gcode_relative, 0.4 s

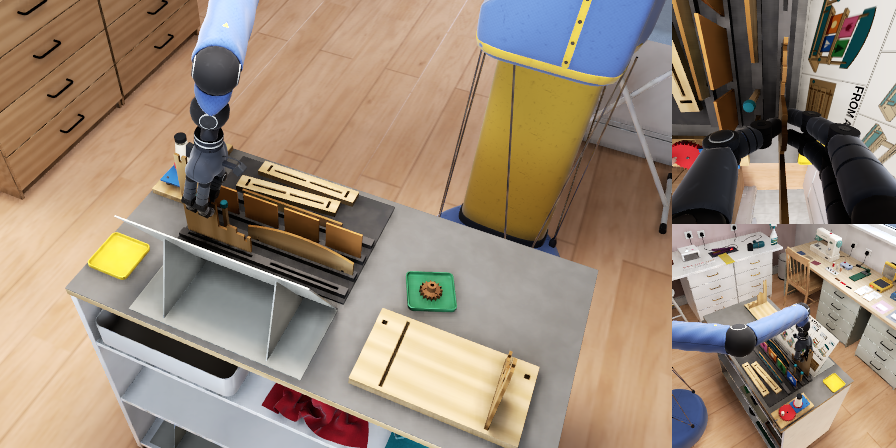R 888 -556 1001, 7 -12 -99, 100 4 7, 0, tips 0 -13 176, 15 10 177, -15 10 178. Base. Camera 1704 129 2095, -61 -27 -74, -44 90 3

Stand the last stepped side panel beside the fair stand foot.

G91 G1 X8.8 Y60.1 Z34.7 A0.2 B0.4 C7.8 S0.0
